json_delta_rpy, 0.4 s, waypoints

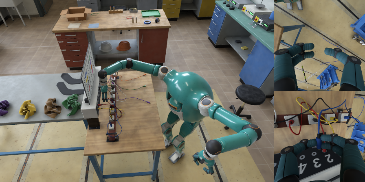R 601 -342 221, 16 29 -94, 46 82 33, 7, tips 0 -13 128, 12 11 129, -12 11 129. L 394 488 270, 0 0 -100, 2 100 0, 24, tips 0 21 129, 12 -20 130, -12 -20 130. Base. Camera 928 621 1300, -39 -59 -70, -83 56 -1

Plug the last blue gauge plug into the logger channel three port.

{"right": {"position": {"x": 13.6, "y": -21.5, "z": -32.4}, "rotation": {"roll": -0.2, "pitch": -0.4, "yaw": 0.0}, "grip": 0.00, "thumb": {"thumb_x": 0.0, "thumb_y": 16.4, "thumb_z": -10.5}, "index": {"index_x": 0.0, "index_y": -15.5, "index_z": -9.1}, "middle": {"middle_x": 0.0, "middle_y": -14.5, "middle_z": -8.2}}, "left": {"position": {"x": 0.3, "y": 0.2, "z": -0.3}, "rotation": {"roll": 0.0, "pitch": 0.1, "yaw": 0.1}, "thumb": {"thumb_x": 0.0, "thumb_y": 0.3, "thumb_z": 0.1}, "index": {"index_x": 0.0, "index_y": -0.2, "index_z": 0.0}, "middle": {"middle_x": 0.0, "middle_y": -0.1, "middle_z": -0.1}}, "base": {"forward": 0.1, "left": 0.0, "turn_left": 0.0}}
